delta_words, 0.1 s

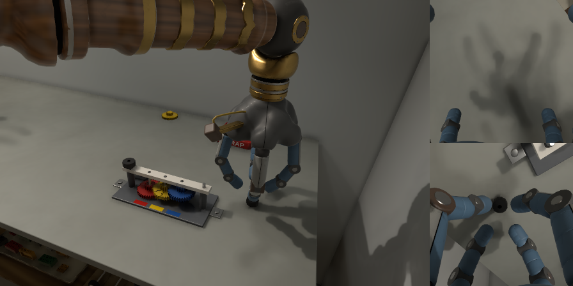R 95 317 403, 1 100 1, 13 -2 99, 40, tips 0 -31 178, 30 0 179, -1 29 178, -30 0 178. L -695 240 645, 63 69 -37, -20 -31 -93, 195, tips 0 110 179, 110 0 179, 0 -110 179, -110 0 179. Base. Camera 374, 3 50 87, 100 -6 0

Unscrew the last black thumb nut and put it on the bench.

R left 14 up 29 away 2 cw 23 close 1t500500500m500500500r500500500 L right 0 B500500500
